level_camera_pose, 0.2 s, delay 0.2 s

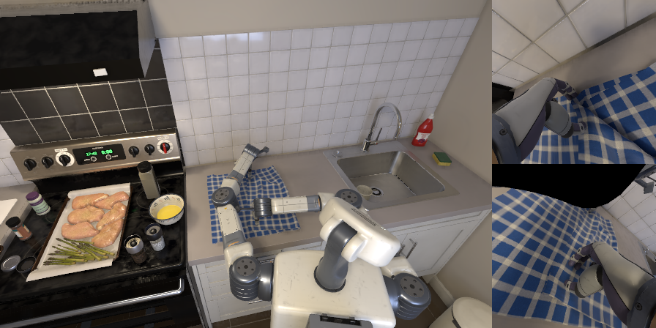R 31 952 783, 0 100 0, -4 0 100, 30, tips 15 25 124, 24 69 125, 6 69 125, -10 40 66, -21 39 60. L -17 949 1102, 6 99 -11, 48 -12 -87, 56, tips 15 -12 124, 24 -82 126, 6 -85 125, -10 -41 66, -22 -40 59. Base. Camera 1878, -1 62 78, 100 2 0
R508738446500600500496500600030t500500500i500500500m500500500r500500500l500500500 L496737525506599489548488413056t500500500i500500500m500500500r500500500l500500500 B500500500

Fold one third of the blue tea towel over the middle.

R508738441500600500496500600030i500500501m500500501 L496738525506599489548487413054i500501500m500503501r499500499
